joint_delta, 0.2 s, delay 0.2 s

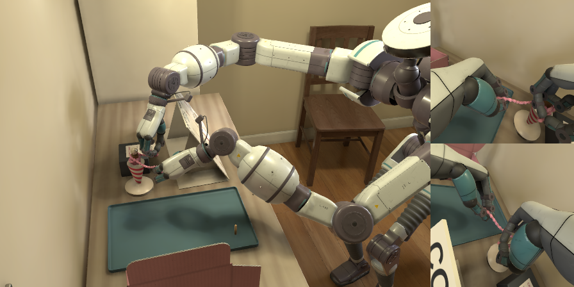R joints 129 55 -92 79 95 -57 -5, 900 -363 942, -3 -1 -100, 88 47 -3, 0, tips 24 47 134, 28 66 136, 9 55 81. L joints 91 -1 -48 80 14 -69 93, 923 -269 929, 27 -67 -69, -93 -38 0, 0, tips 21 -52 153, 33 -62 155, 9 -62 155. Torso joints 319. Base. Camera 1269 715 1759, -40 -71 -57, -87 49 0

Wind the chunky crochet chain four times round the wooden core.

R499500500500499501500500t501505497i501495498m500499501 L500500501498500502499500t501492497i499504498m500504498 B500500500
